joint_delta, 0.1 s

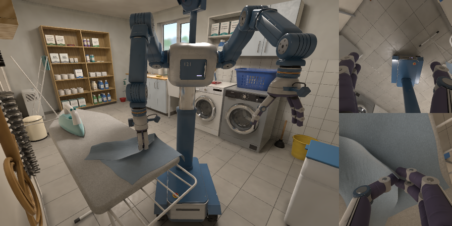R joints 123 6 90 -3 -32 -22, 574 -256 933, 0 3 -100, 94 34 1, 0, tips 0 -4 143, 12 9 146, -12 5 145. L joints 129 0 67 0 -61 90, 659 225 1089, 0 0 -100, 0 -100 0, 126, tips 0 75 145, 12 -74 147, -12 -74 147. Torso joints 817. Camera 1152 -136 1296, -94 -1 -34, -1 100 0

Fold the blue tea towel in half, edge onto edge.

R493470495551503392500t500506497i500496498m500499499 L499500499500499500500
